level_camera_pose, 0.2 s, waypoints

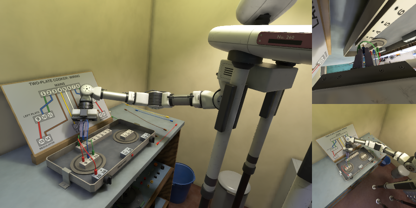R -295 452 718, 14 71 -69, 98 0 20, 7. Base. Camera 539, 3 35 94, 100 -9 0
R426613430514571431598500520007 B500500500

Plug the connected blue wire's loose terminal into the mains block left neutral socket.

R426613430514571431598500520000
